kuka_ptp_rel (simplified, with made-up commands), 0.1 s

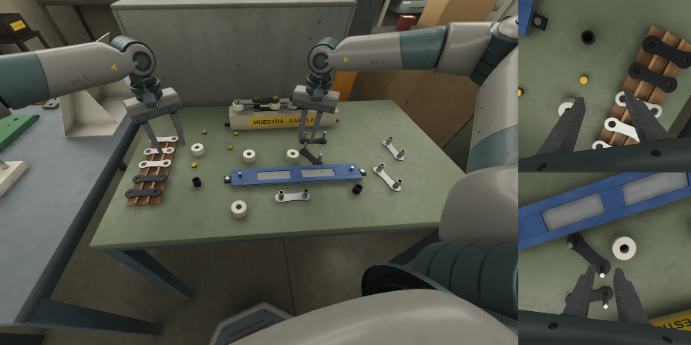R joints 113 56 -119 102 -79 78 -96, 590 -385 86, -1 0 -100, 67 74 0, 29. L joints 99 17 -99 79 -80 86 -105, 683 59 109, 0 0 -100, -26 97 0, 63. Torso joints 671. Camera 129 -30 533, 61 -23 -75, -36 -93 0

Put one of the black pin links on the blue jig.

R: PTP_REL {A1 0.02, A2 -0.03, A3 -0.06, A4 -0.13, A5 0.05, A6 -0.03, A7 -0.12}
